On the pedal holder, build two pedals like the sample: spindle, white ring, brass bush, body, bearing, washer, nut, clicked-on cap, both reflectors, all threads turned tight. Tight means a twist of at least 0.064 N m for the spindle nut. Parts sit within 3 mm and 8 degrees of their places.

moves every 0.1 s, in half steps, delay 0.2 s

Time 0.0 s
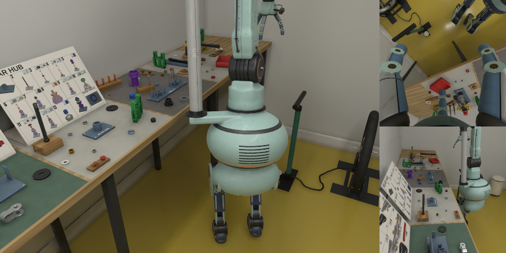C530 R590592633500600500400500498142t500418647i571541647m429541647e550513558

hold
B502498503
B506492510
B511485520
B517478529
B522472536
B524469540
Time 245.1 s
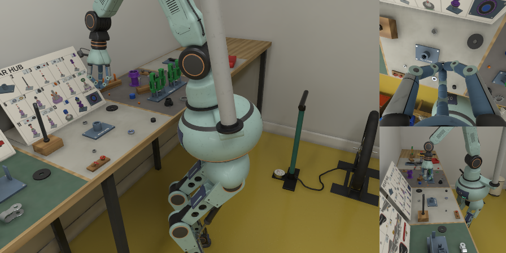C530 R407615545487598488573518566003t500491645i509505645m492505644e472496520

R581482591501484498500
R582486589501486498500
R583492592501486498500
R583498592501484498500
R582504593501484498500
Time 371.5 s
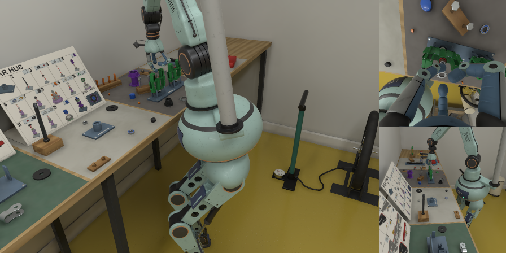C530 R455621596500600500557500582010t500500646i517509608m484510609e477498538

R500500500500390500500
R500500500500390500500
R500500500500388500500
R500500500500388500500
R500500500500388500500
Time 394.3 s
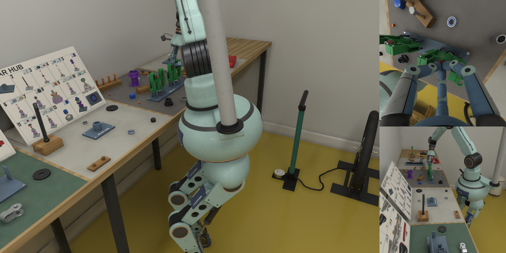C530 R476626629476594476568534565002t500488644i509503645m495501643e488516575

Rt500509496i487494491m509497494
R497494503t500498501i503504500m494505502
R497482501503504499500t500496502i505505501m491507503
R496470500510498493500t500495503i506506502m491507504
R495464496515490487500t500497502m494504503
R494464495518486484500i501501501m499501501
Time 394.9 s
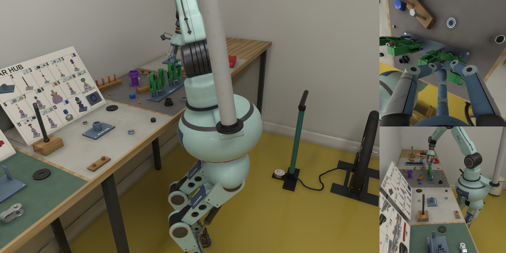C530 R475624630476595478569532565010t500486646i512506646m489506645e488513572

R494466495518486484500
R494468495517486483500
R495470496517488483500m501499499
R496480498511492490500
hold
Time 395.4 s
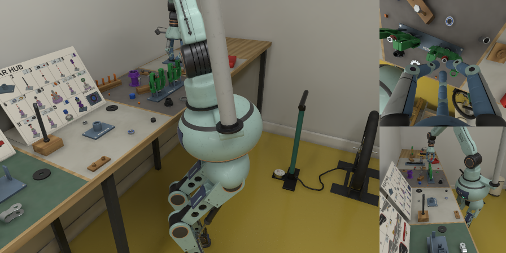C530 R474615628492599492563511577016t500484647i514508647m486508647e484506560

hold
hold
R501510503490494507500
R504518506481486513500
R507524510475484515500
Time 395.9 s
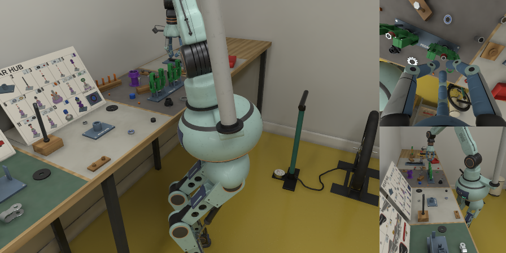C530 R474613629495600494561508579015t500484647i514508647m487508646e484506560

R507528510475484515500
R504538506480486515500
R503544503484490510500
R501542503491494505500
R499534502
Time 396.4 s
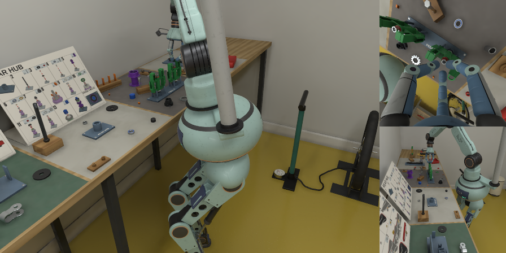C530 R475621630484595473547531582015t500484647i514508647m487508646e486516575

R500518500
Rt500500499
hold
Rt500502499i495497499m504498500
Rt500501500i495497500
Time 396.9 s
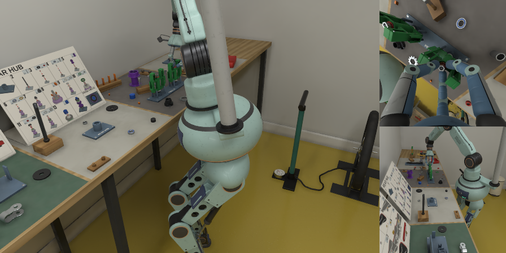C530 R475627630484594470545534582016t500484647i514508647m487508646e486519578

Ri495497500
Rt500502499i499499499m501499499
Rt500516491i482490487m518490488
Rt500529482i468482471m532482472
Rt500534476i462478460m538479462
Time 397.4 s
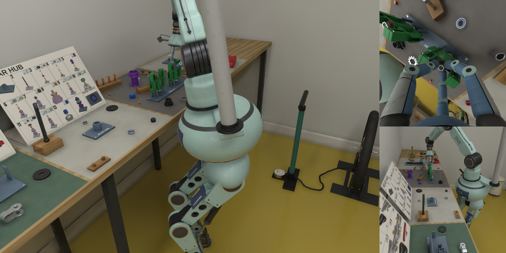C530 R475627630484594470546534582012t500484647i511506647m489506647e486519577

Rt500529480i465480465m536479464
Rt500529479m532481467
Rt500530478i468482466m533481466
Rt500531477i467482465m533481465
Ri467481464m534481464
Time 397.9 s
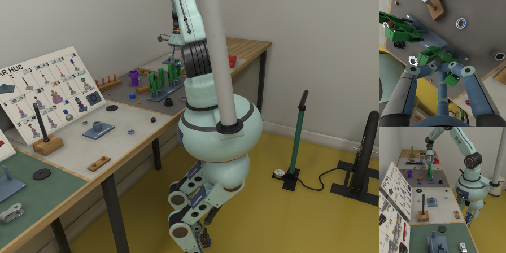C530 R475626630484594470545534582000t500488645i505502643m494503643e486519577

Rt500531476m534481463
hold
R500504500500502500500
R500504500500508500500
R501504498500514500500
R501504498500516500500
R501504498500518500500
